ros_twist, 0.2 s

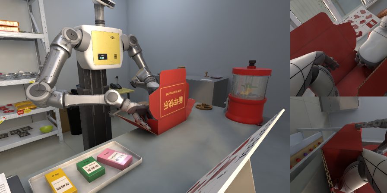R 624 -107 821, 78 2 -63, -2 100 1, 0, tips 16 38 135, 23 52 135, 6 53 133, -11 52 130. L 566 18 889, 33 -9 -94, -91 23 -34, 102, tips 9 9 133, 25 -109 136, 7 -110 136, -11 -110 131. Base. Camera 1114 -641 1165, -68 69 -25, 71 70 0

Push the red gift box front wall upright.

right_twist: {linear: {x: 0.000, y: -0.002, z: 0.000}, angular: {x: 0.00, y: 0.00, z: 0.00}}
right_gripper: {position: 0.000}
right_thumb: {thumb_x: 0.000, thumb_y: 0.000, thumb_z: 0.000}
right_index: {index_x: 0.000, index_y: 0.000, index_z: 0.000}
right_middle: {middle_x: 0.000, middle_y: 0.000, middle_z: 0.000}
right_ring: {ring_x: 0.000, ring_y: 0.000, ring_z: 0.000}
left_twist: {linear: {x: -0.022, y: 0.048, z: 0.153}, angular: {x: 0.00, y: 0.02, z: -0.10}}
left_gripper: {position: 0.093}
left_thumb: {thumb_x: -0.003, thumb_y: 0.005, thumb_z: -0.003}
left_index: {index_x: 0.000, index_y: 0.033, index_z: 0.001}
left_middle: {middle_x: 0.000, middle_y: 0.034, middle_z: 0.000}
left_ring: {ring_x: 0.000, ring_y: 0.034, ring_z: 0.000}
cmd_vel: {linear: {x: 0.000, y: 0.000}, angular: {z: 0.00}}
